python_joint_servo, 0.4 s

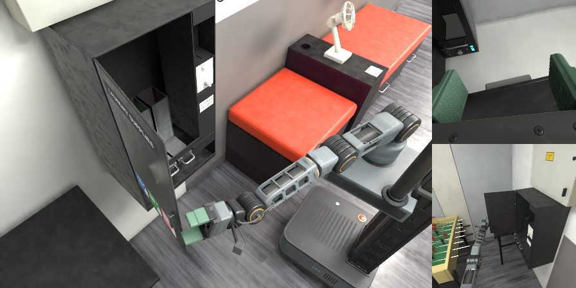R joints -70 78 22 -161 21 68, 364 778 1149, 44 88 18, -13 -14 98, 93. Torso joints 544. Camera 102 999 1898, 40 -50 -77, -79 -62 0
arm.servo_j([-1.223, 1.365, 0.378, -2.817, 0.372, 1.192])
arm.gripper.move(0.093)
torso.move(0.544)

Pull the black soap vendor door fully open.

arm.servo_j([-1.252, 1.202, 0.651, -2.447, 0.513, 0.839])
arm.gripper.move(0.094)
